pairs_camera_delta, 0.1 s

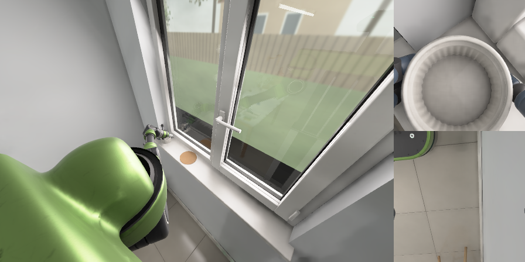R 391 794 607, 0 79 61, 70 -44 56, 126, tips 0 -75 146, 12 74 147, -12 74 147. L -267 56 1135, -4 25 97, 100 -4 5, 76, tips 0 46 145, 12 -45 147, -12 -49 146. Head 45 38. Camera 1803, 0 -79 -61

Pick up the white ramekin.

R: position x=+0 y=+0 z=+0 rotation rx=+0.1 ry=+0.0 rz=+0.0 | L: position x=+1 y=-10 z=-12 rotation rx=+0.5 ry=+0.3 rz=+0.0 grip=-14 thumb thumb_x=+0 thumb_y=-35 thumb_z=-7 index index_x=+0 index_y=+28 index_z=-4 middle middle_x=+0 middle_y=+32 middle_z=-4
